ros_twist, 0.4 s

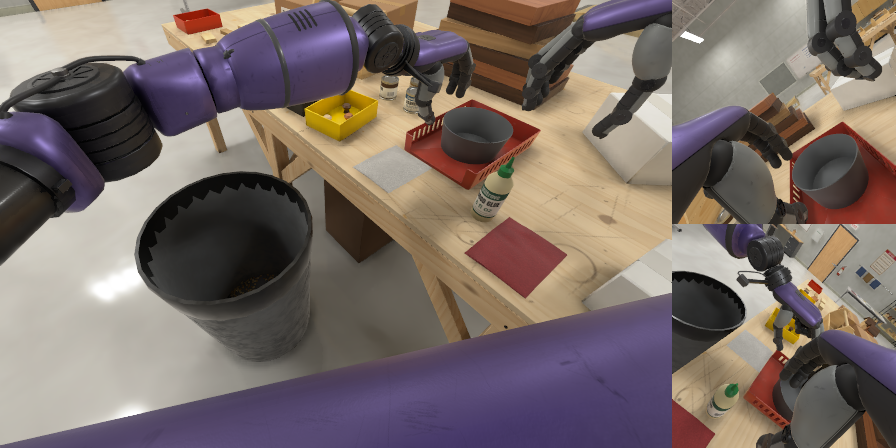R 576 -581 268, 2 1 -100, 86 51 2, 108, tips 26 16 218, 37 150 220, 7 149 219, -22 150 213, -48 153 191. L 824 -459 173, 21 -40 -89, -46 77 -45, 80, tips 26 -28 217, 42 -135 219, 11 -135 219, -17 -71 115, -38 -69 103. Camera 133 -17 566, 64 -14 -76, -21 -98 0

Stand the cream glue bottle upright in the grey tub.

right_twist: {linear: {x: 0.008, y: 0.084, z: -0.067}, angular: {x: 0.00, y: -0.02, z: 0.31}}
right_gripper: {position: 0.109}
right_thumb: {thumb_x: 0.000, thumb_y: -0.002, thumb_z: 0.000}
right_index: {index_x: 0.000, index_y: 0.000, index_z: 0.000}
right_middle: {middle_x: 0.000, middle_y: 0.000, middle_z: 0.000}
right_ring: {ring_x: 0.000, ring_y: 0.000, ring_z: 0.000}
right_little: {little_x: 0.000, little_y: 0.000, little_z: 0.000}
left_twist: {linear: {x: 0.099, y: 0.157, z: 0.057}, angular: {x: 0.09, y: 0.04, z: 0.14}}
left_gripper: {position: 0.080}
left_thumb: {thumb_x: 0.000, thumb_y: 0.000, thumb_z: 0.000}
left_index: {index_x: 0.000, index_y: 0.000, index_z: 0.000}
left_middle: {middle_x: 0.000, middle_y: 0.000, middle_z: 0.000}
left_ring: {ring_x: 0.000, ring_y: 0.000, ring_z: 0.000}
left_little: {little_x: 0.000, little_y: 0.000, little_z: 0.000}
